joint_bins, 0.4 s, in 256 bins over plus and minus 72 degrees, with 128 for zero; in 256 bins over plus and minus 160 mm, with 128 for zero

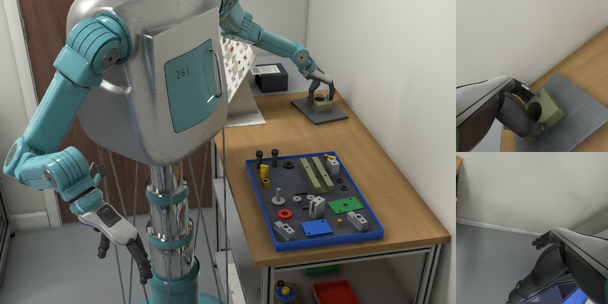R joints -22 29 46 124 53 -83 -15, 287 -482 1093, 0 0 -100, 100 0 0, 96, tips 15 -12 123, 21 106 124, 4 106 125. L joints -31 47 29 53 61 -26 4, 139 754 898, -3 0 -100, -59 -81 2, 52, tips 16 -11 125, 23 -78 125, 6 -78 125. Torso joints 514. Base. Camera 948 -1106 1888, -47 71 -52, 84 55 -1

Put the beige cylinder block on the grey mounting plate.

128 128 128 128 128 128 128 255 128 128 128 128 128 128 128 128 128 129 128 128 127 129 128 126 135 127 151 132 128 117 130 128 116 131 128 128 128 128
